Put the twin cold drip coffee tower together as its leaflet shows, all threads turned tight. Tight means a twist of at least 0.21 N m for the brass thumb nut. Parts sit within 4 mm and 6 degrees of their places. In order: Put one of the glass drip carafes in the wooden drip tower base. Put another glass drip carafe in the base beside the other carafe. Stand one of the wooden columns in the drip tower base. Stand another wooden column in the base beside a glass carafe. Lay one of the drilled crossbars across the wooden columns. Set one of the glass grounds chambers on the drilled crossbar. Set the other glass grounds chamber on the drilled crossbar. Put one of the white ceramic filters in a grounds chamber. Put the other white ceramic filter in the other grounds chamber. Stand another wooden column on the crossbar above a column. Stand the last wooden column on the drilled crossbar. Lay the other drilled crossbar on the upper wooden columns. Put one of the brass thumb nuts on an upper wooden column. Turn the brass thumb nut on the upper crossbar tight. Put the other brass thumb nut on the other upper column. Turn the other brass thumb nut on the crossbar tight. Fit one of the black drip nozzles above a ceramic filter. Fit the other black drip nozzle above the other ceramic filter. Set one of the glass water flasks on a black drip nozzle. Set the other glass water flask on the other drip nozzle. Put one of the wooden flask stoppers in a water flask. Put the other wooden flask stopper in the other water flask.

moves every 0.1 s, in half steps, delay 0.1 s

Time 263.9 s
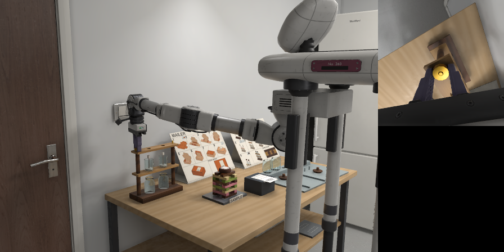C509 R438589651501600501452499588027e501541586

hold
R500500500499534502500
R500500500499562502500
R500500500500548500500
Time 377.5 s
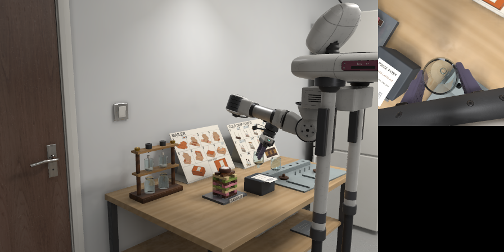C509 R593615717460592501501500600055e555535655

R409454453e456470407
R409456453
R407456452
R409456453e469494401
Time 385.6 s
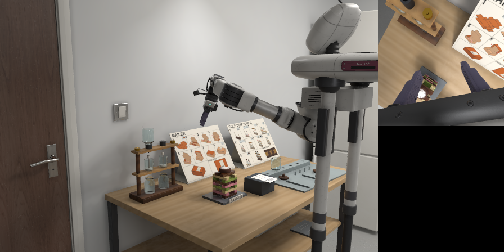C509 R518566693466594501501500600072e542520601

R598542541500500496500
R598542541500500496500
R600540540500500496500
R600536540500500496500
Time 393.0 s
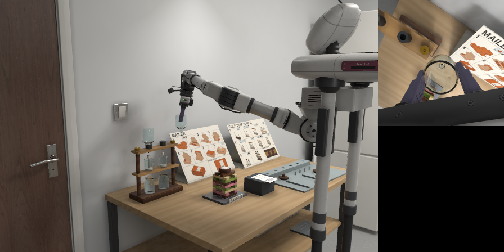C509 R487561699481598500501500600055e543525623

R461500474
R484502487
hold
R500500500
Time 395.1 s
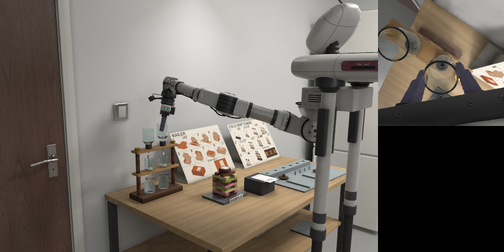C509 R466570678480598500501500600055e539531614

R500512500
R500506500
hold
hold
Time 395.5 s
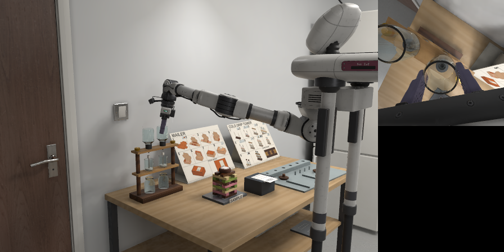C509 R465573678480598500501500600055e539532613

R500502500500500500514
hold
hold
hold
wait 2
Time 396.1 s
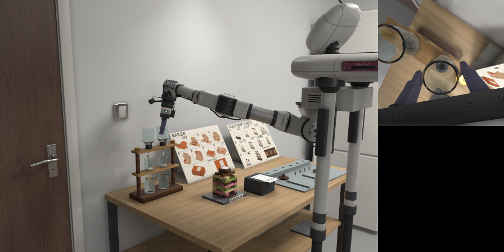C509 R465573678480598500501500600069e539532613

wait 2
R500484500
R500468500
R502448501
R502438501
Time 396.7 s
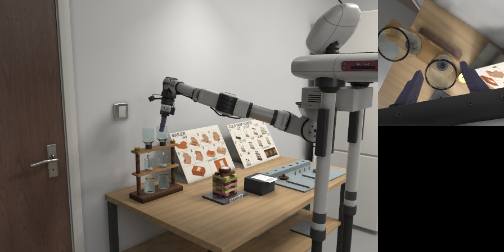C509 R466569678480598501501500600069e539530614

R506442500
R518456503
R546464510
R571470516
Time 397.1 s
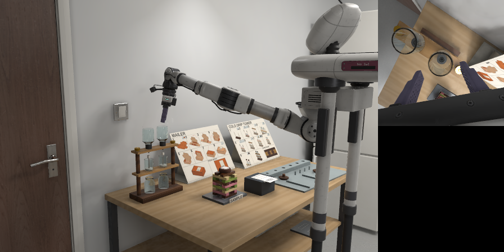C509 R468558678480598501501500600069e542525616

R594482518501500503500
R606496521500500504500
R612510521
R611520523499500502461
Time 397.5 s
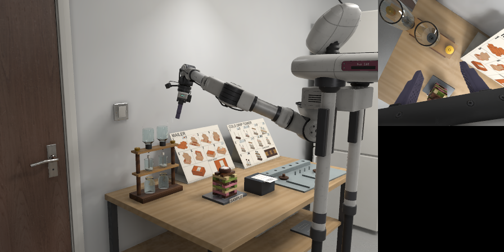C509 R488554683477597501501500600069e543520606

R609530523501500503500
R607536524501500503500
R603542522
R601548521499500502500e495512502
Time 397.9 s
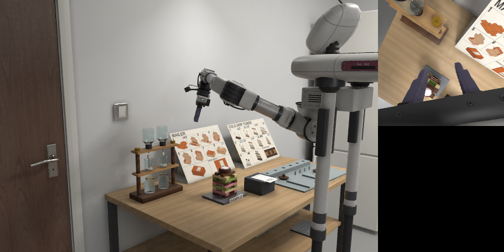C509 R511560688474597501501500600044e543518600

R599552523e485536511
R599554523501500503500e484538519
R596556524501500503500e490524526
R597556522500500504500e495512533
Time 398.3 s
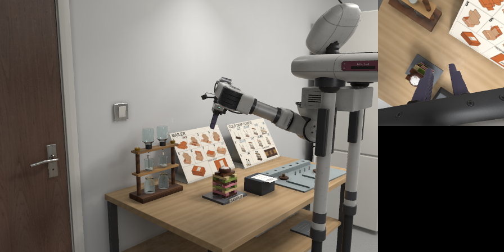C509 R531571693472596501501499600030e541523602

R597556522
R597556522499500502500
R597554522499500502500
R599550521501502503500
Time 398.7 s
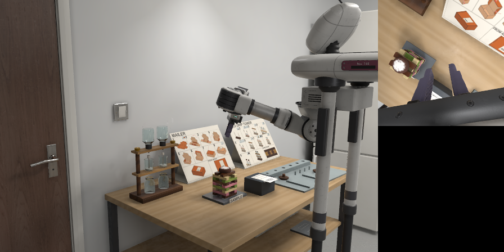C509 R552583698469595501501500600030e541525610

R599548521501500503500
R599548521501500503500
R601548523499500502500
R601546521499500504500
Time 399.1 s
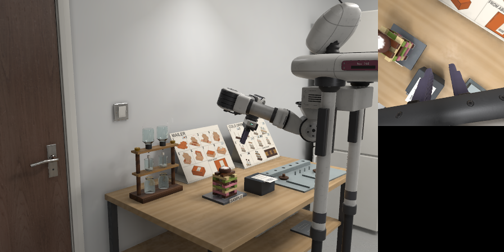C509 R573594703466594501501499600030e543527625

R599546521
R599548523501500503500
R599552523501500503500
R597554522501500503500e553518588
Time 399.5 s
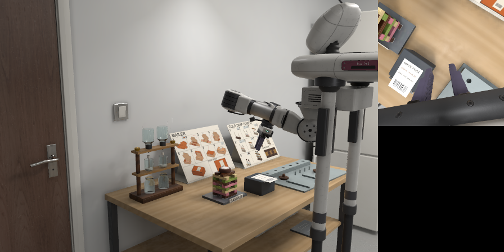C509 R594604708464593501501499600030e549530644

R595556521501500503500e562520587
R593556520500502504500
R593560520
R589566519499500502500
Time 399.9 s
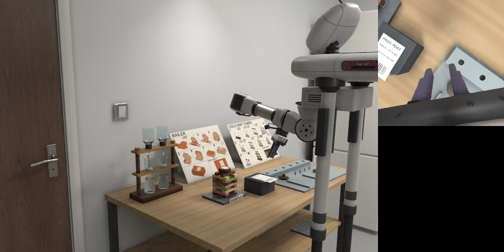C509 R614616713461592501501500600030e562535663

R579570517501500503500
R568570514501500503500
R546556510
R526538506
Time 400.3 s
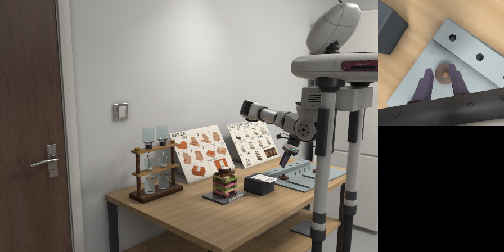C509 R630630716459591501501500600030e576545677

R509520504
hold
hold
hold
hold
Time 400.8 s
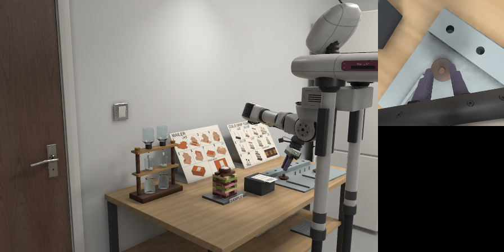C509 R632634717460591501501500600030e579549680

R499510497
R497522497
R498534499
R499538502500500500470
R500534500
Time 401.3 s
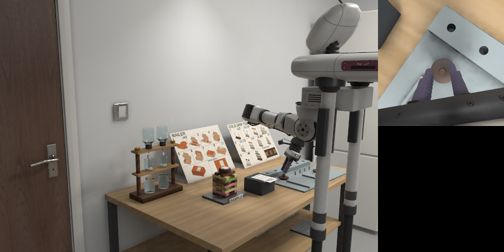C509 R632638716459591501501500600030e579551680

R498522499
R500510500
hold
hold
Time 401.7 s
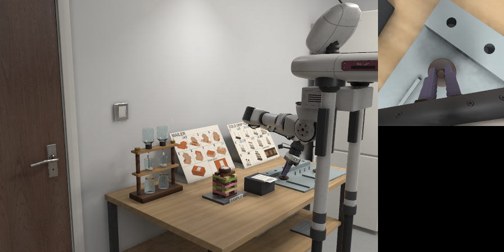C509 R632643716459591501501500600015e580553681

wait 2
R500492500
R498480499
R487472495
R474470490
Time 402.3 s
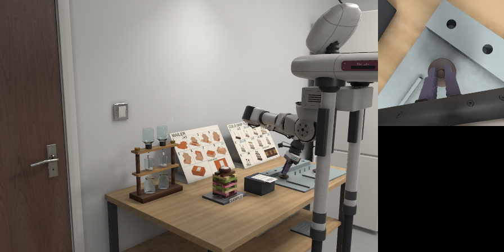C509 R632641716460591501501500600014e580552680

R450458480
R429446473
R416440468
R412438467e428452428
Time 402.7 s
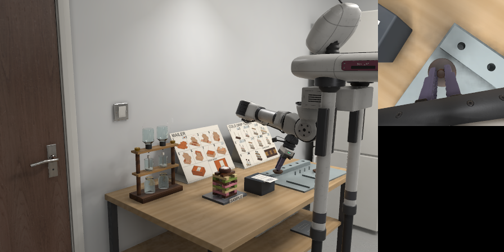C509 R620631712460592501501499600014e570545674

R411438464
R411438464
R410440466
R408440465
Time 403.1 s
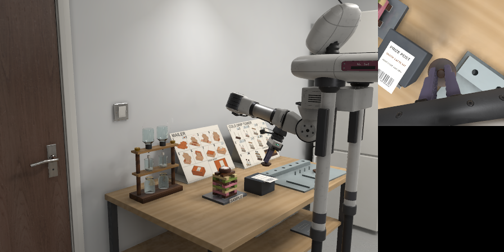C509 R601618704460592502502499600014e556534657

R408440465e455464402
R410440466e451494398
R410442466e456500396
R408442465e469486395
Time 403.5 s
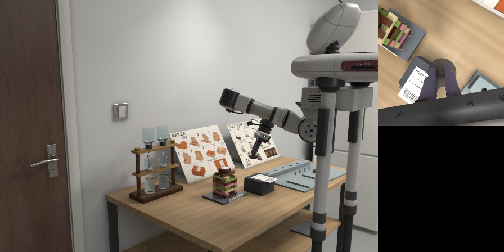C509 R582605696460592501501499600014e546528635

R409440463
R408440465
R410442466e488498407
R408442465e486522412
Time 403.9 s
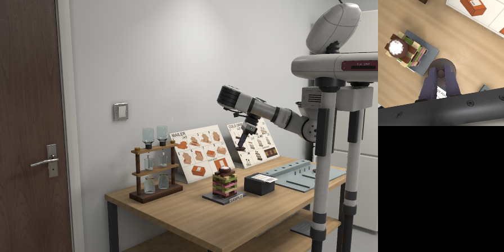C509 R562592689460591501501499600014e542524613

R408442465e494514418
R408440465e505496424
R408440465
R408442465
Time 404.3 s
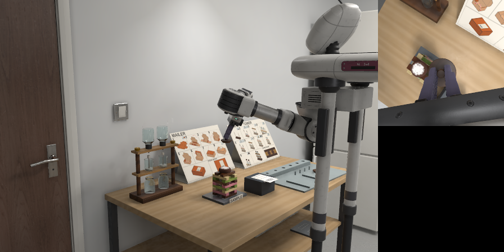C509 R543579681460592501501499600014e541526595

R408442465
R410440466
R410438466
R409438468
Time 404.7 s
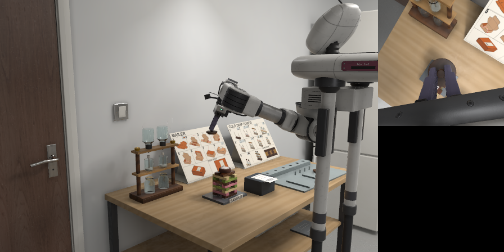C509 R524567673460592501501499600014e544523583

R409438468
R409438468
R409440468
R408442467
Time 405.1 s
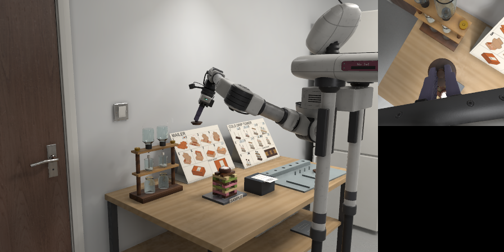C509 R505554665460592501501499600014e546521578

R406444466
R405446468
R404448470
R401452473
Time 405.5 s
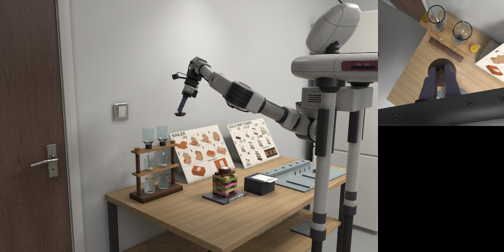C509 R485542658461592501501499600014e546518580

R396460475
R393472481
R396492490
R405512500
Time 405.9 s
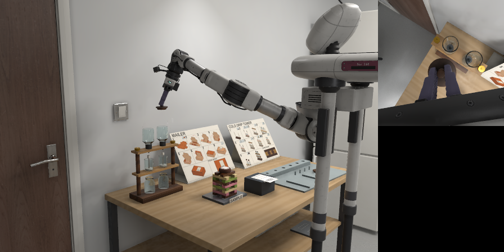C509 R464535653461592501501499600014e545517590

R432526507
R463528511
R486516507
R497506503
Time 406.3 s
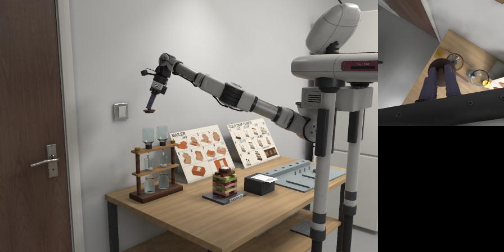C509 R452540654461592501501499600014e542520603

hold
hold
R497510507
R496522516
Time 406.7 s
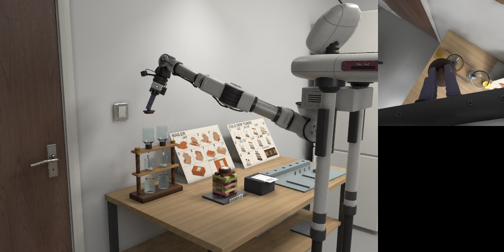C509 R451540654460592501501499600014e542521603

R492540525499500502500
R492554531
R491560533
R492556529
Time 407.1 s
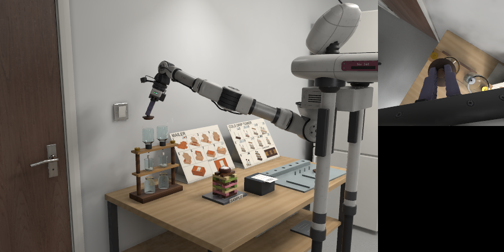C509 R450549659460591501501500600014e541524605

R495546517502500501500
R497534507
R500522500
R500516500
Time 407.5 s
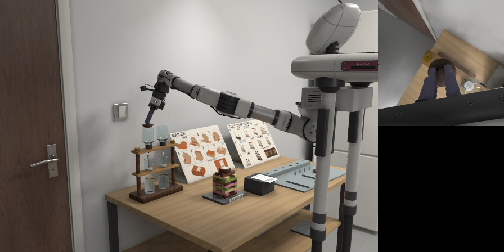C509 R449558662459591501501499600014e539529605

R500514500
R500514500
R500512500
R500510500
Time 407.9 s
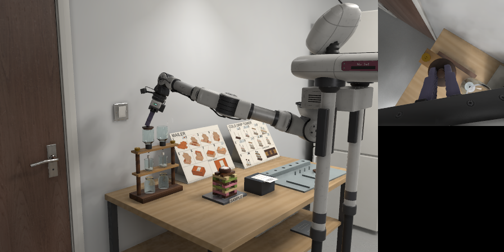C509 R449561662459591501501499600014e539530604

hold
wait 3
R501500498
R501500498500500500512
hold
